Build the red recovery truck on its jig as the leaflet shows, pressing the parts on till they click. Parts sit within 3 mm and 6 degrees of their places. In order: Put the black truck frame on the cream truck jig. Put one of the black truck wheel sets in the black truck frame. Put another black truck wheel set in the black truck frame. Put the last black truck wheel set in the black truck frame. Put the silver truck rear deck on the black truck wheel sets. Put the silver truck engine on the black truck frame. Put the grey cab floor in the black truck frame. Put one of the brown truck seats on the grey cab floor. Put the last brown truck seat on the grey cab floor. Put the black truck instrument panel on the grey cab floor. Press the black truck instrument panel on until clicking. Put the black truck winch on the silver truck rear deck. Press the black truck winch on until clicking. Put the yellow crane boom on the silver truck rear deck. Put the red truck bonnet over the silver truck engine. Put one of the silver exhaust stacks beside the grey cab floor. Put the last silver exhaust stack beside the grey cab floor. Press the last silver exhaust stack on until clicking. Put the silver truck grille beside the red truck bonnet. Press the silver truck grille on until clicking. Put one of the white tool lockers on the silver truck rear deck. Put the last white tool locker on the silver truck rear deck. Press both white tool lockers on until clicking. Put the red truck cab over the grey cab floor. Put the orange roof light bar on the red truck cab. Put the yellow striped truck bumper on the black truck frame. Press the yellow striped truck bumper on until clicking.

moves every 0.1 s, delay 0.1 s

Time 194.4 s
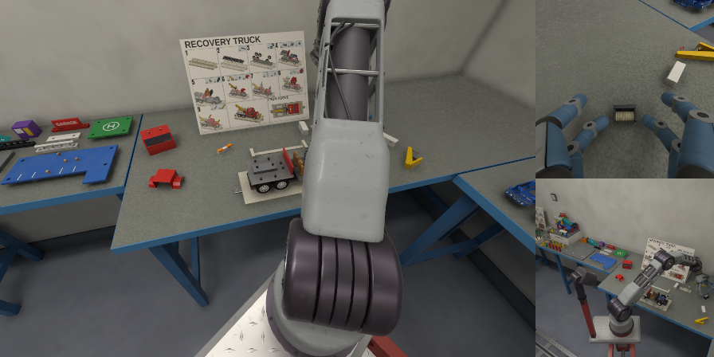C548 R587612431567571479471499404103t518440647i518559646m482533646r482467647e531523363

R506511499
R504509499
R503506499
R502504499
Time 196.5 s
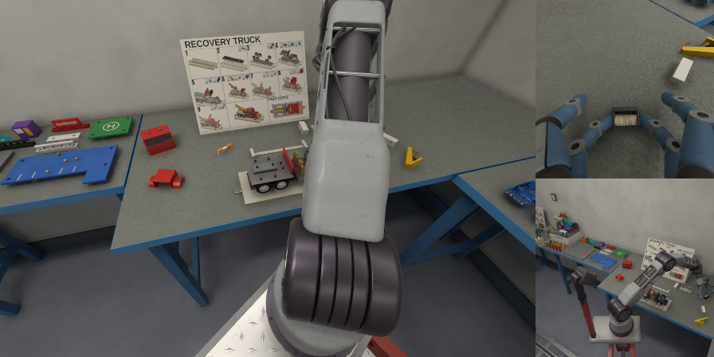C548 R589617431567571479471499404103t518440647i518559646m482527648r482475648e533525364

R497471496505504499500
R493464493511509497500
R485455486518514496500
R476453479522517495500
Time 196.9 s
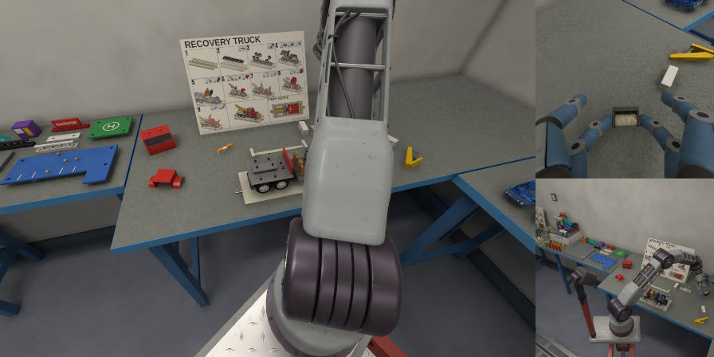C548 R587605429568571481464509407103t518440647i518559646m482527648r482476648e532518359

R466459470526521495500
R458470463529523495500
R453480457531525496500
R451487455533527497500
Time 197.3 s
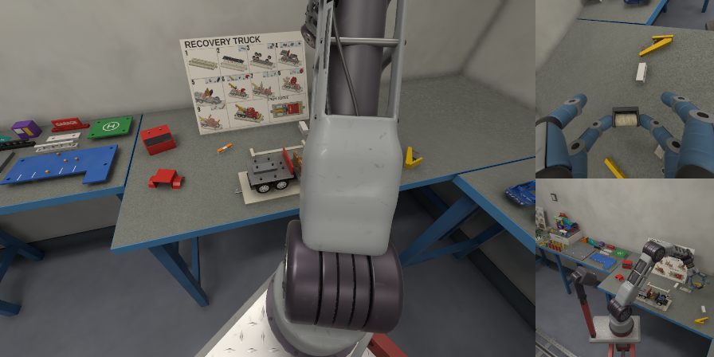C548 R573590416569572489442544431103t518439647i518559646m482527648r482476647e524500345

R451494455533528498500
R451497455534528498500
R451499456534528499500
R451499456534528500500
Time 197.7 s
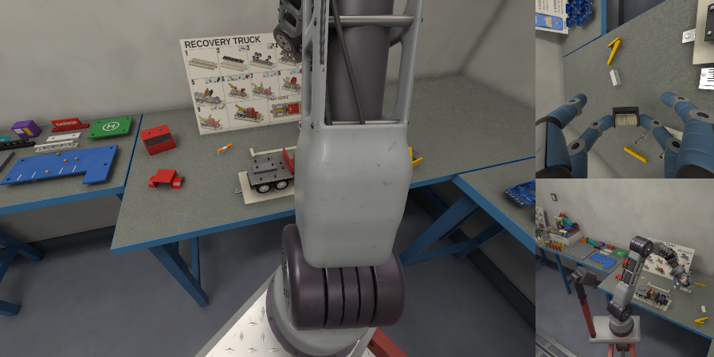C548 R553587398569572497428568484103t518439647i518559646m482527648r482476647e515486327

R451500456534528501500
R450501455534528502500
R450502455533528503500
R449502454533527504500
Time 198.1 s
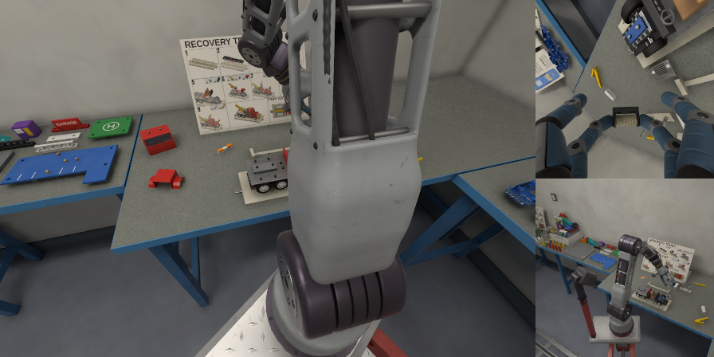C548 R534587380569572505433561543103t518439647i518559646m482527648r482476647e508479311

R449504454532526504500
R449506455531525505500
R452511458528523505500
R456515461525521505500
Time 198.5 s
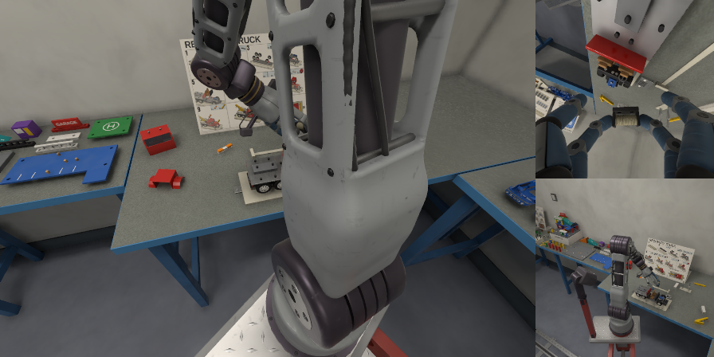C548 R514589362569571513454528584103t518439647i518559646m482527648r482476647e503476299

R465522469519517505500
R476527477515513504500
R489526488509508503500
R498521496
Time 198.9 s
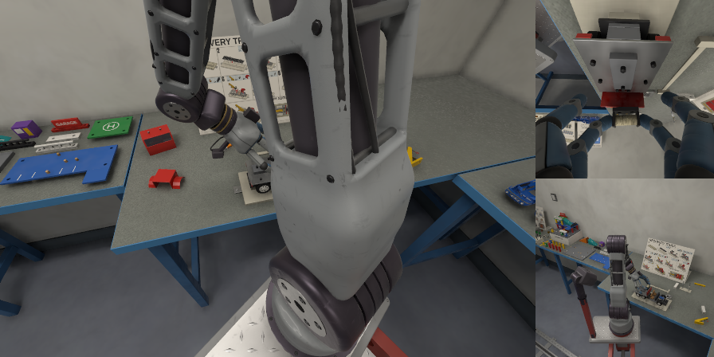C548 R501597351569570518473502596103t518439647i518559646m482527648r482476647e496477297

R502511500
hold
R500500500500500500500
hold
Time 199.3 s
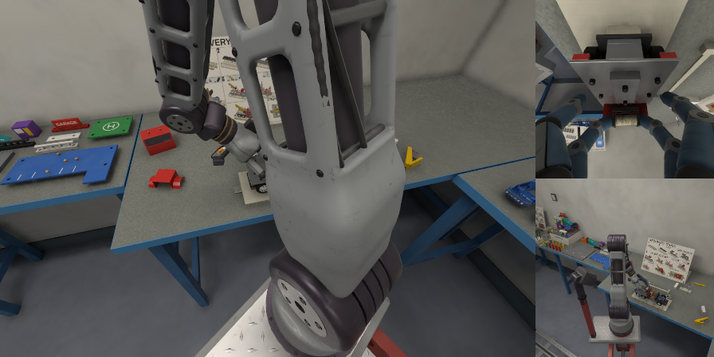C548 R502601350569571517475501597103t518439647i518559646m482527648r482476647e493478301

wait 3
R501501500
R502502500501499500500
R502506500
R501508499
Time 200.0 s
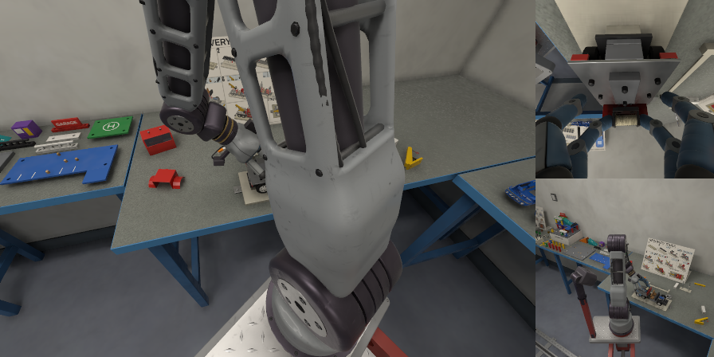C548 R502602350569570518474500597103t518439647i518559646m482527648r482476647e493478301

R500507500
R500504500
hold
hold
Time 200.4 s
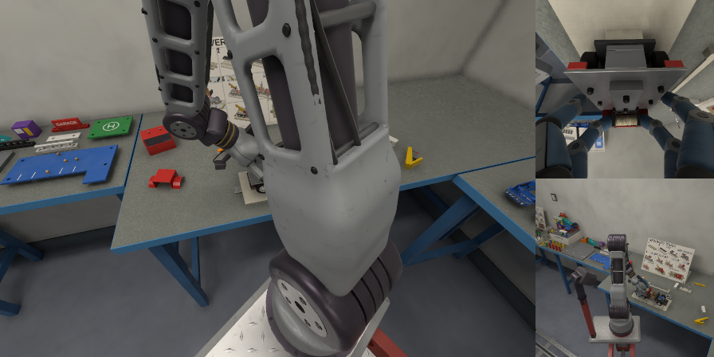C548 R502604350569570519474500597103t518439647i518559646m482527648r482476647e491479302

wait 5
R500501500
R500502500
R500502500
hold
